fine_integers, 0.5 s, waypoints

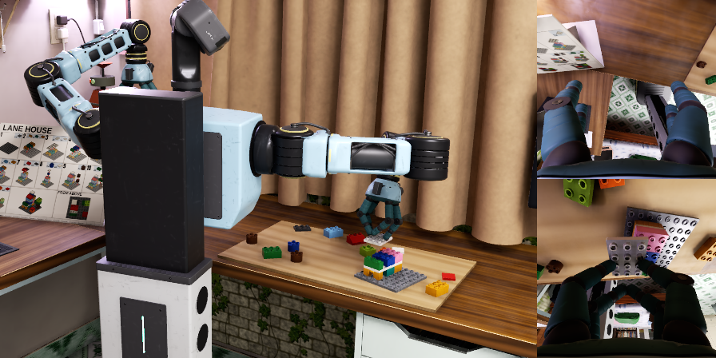R 356 -369 863, -32 11 -94, -31 -95 0, 28, tips 19 -21 131, 19 23 132, -19 6 127, -19 -6 127. L 452 349 1106, 0 0 -100, 0 -100 0, 112, tips 19 66 131, 19 -66 131, -19 -66 131, -19 66 131. Base. Camera -1283 -651 1453, 91 32 -27, 33 -94 1
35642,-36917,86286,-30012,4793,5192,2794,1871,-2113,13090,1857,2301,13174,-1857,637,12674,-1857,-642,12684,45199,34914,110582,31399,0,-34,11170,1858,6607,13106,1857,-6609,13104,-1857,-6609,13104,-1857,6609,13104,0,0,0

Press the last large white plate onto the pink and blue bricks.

34006,-39677,84709,-29367,6981,5197,1321,1870,-820,12689,1857,185,12464,-1857,324,12534,-1857,-326,12542,45214,34920,110575,31406,0,-16,11170,1858,6607,13106,1857,-6609,13104,-1857,-6609,13104,-1857,6609,13104,-8,-9,0
